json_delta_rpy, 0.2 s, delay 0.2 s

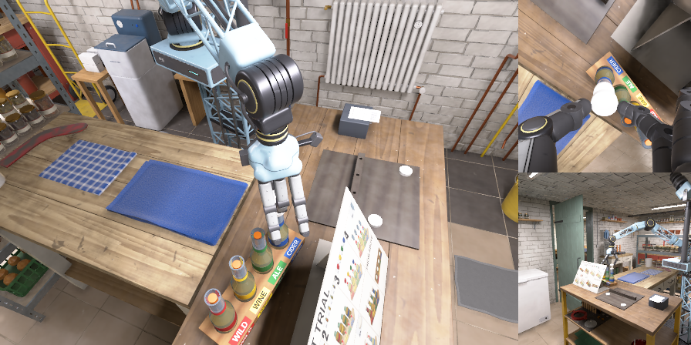R 439 744 258, -1 -1 -100, 58 81 -1, 37, tips 0 -31 175, 30 111 168, 0 29 178, -30 112 168. Base. Camera 743 1008 776, -47 -48 -74, -65 76 -8

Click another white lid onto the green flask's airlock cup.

{"arm": {"position": {"x": 26.6, "y": 1.7, "z": -4.9}, "rotation": {"roll": 0.2, "pitch": -0.4, "yaw": 2.0}, "grip": 0.14}}
